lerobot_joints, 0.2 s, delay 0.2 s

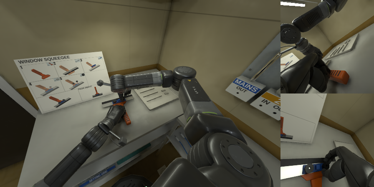R joints 96 49 -97 107 51 -93 106, 536 -276 837, 0 0 -100, 69 -72 0, 22, tips 15 28 124, 24 65 125, 6 66 125, -9 40 61, -21 39 55. L joints 48 7 -70 105 10 -40 32, 421 -218 831, 32 -52 -79, -41 68 -61, 0, tips 21 -44 80, 17 -51 125, 6 -44 74, -10 -40 66, -22 -39 60. Torso joints 208. Base. Head -39 36. Camera 124 -56 1300, 55 -50 -67, -62 -78 8
{"right_j1.pos": 96.0, "right_j2.pos": 48.6, "right_j3.pos": -97.2, "right_j4.pos": 106.8, "right_j5.pos": 51.2, "right_j6.pos": -92.6, "right_j7.pos": 106.3, "right_grip.pos": 23, "right_thumb_x.pos": 15.4, "right_thumb_y.pos": 28.2, "right_thumb_z.pos": 123.8, "right_index_x.pos": 24.0, "right_index_y.pos": 64.6, "right_index_z.pos": 125.0, "right_middle_x.pos": 5.9, "right_middle_y.pos": 65.7, "right_middle_z.pos": 125.1, "right_ring_x.pos": -9.4, "right_ring_y.pos": 40.0, "right_ring_z.pos": 60.6, "right_little_x.pos": -21.4, "right_little_y.pos": 39.4, "right_little_z.pos": 54.6, "left_j1.pos": 47.9, "left_j2.pos": 7.4, "left_j3.pos": -69.6, "left_j4.pos": 105.0, "left_j5.pos": 10.2, "left_j6.pos": -40.1, "left_j7.pos": 31.9, "left_grip.pos": 0, "left_thumb_x.pos": 21.2, "left_thumb_y.pos": -44.4, "left_thumb_z.pos": 80.4, "left_index_x.pos": 16.7, "left_index_y.pos": -51.0, "left_index_z.pos": 125.3, "left_middle_x.pos": 6.2, "left_middle_y.pos": -43.5, "left_middle_z.pos": 74.4, "left_ring_x.pos": -10.2, "left_ring_y.pos": -40.0, "left_ring_z.pos": 65.9, "left_little_x.pos": -22.4, "left_little_y.pos": -39.1, "left_little_z.pos": 59.7, "t1.pos": 207.9, "forward.pos": 0.0, "left.pos": 0.0, "turn_left.pos": 0.0, "pan.pos": -38.8, "tilt.pos": 36.4}

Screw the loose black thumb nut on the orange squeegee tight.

{"right_j1.pos": 98.1, "right_j2.pos": 62.1, "right_j3.pos": -99.6, "right_j4.pos": 110.2, "right_j5.pos": 56.6, "right_j6.pos": -58.1, "right_j7.pos": 56.8, "right_grip.pos": 28, "right_thumb_x.pos": 14.4, "right_thumb_y.pos": 25.2, "right_thumb_z.pos": 122.9, "right_index_x.pos": 24.1, "right_index_y.pos": 67.0, "right_index_z.pos": 125.0, "right_middle_x.pos": 5.8, "right_middle_y.pos": 67.6, "right_middle_z.pos": 124.1, "right_ring_x.pos": -9.4, "right_ring_y.pos": 40.0, "right_ring_z.pos": 62.6, "right_little_x.pos": -20.9, "right_little_y.pos": 39.4, "right_little_z.pos": 56.7, "left_j1.pos": 47.8, "left_j2.pos": 7.4, "left_j3.pos": -69.9, "left_j4.pos": 104.4, "left_j5.pos": 10.3, "left_j6.pos": -40.3, "left_j7.pos": 31.8, "left_grip.pos": 0, "left_thumb_x.pos": 22.0, "left_thumb_y.pos": -43.7, "left_thumb_z.pos": 80.3, "left_index_x.pos": 16.7, "left_index_y.pos": -48.0, "left_index_z.pos": 123.4, "left_middle_x.pos": 6.2, "left_middle_y.pos": -43.7, "left_middle_z.pos": 74.9, "left_ring_x.pos": -10.2, "left_ring_y.pos": -40.0, "left_ring_z.pos": 65.8, "left_little_x.pos": -22.4, "left_little_y.pos": -39.1, "left_little_z.pos": 59.6, "t1.pos": 206.5, "forward.pos": 0.0, "left.pos": 0.1, "turn_left.pos": 0.0, "pan.pos": -38.7, "tilt.pos": 36.4}
